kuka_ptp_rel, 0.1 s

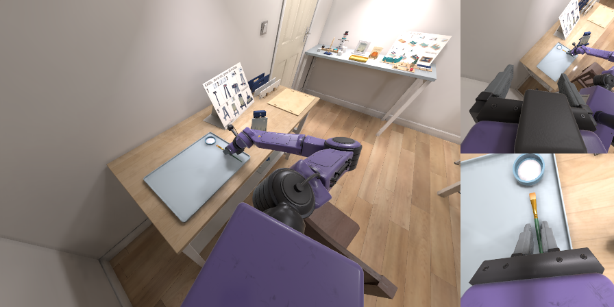R joints 107 120 52 115 51 45 4, 394 -560 25, 58 -11 -81, -18 -98 0, 21. L joints 165 -10 -25 15 122 -139 14, 399 41 789, 44 -61 -65, -89 -39 -23, 94. Torso joints 736. Base. Head -60 48. Camera 89 -68 650, 33 -57 -75, -86 -50 0

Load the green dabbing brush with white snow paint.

R: PTP_REL {A1 0.01, A2 -0.01, A3 -0.02, A4 0.02, A5 -0.06, A6 0.00, A7 0.06}
R: GRIP(0.0)
L: PTP_REL {A1 0.13, A2 -0.03, A3 -0.02, A4 0.21, A5 0.00, A6 0.01, A7 -0.10}
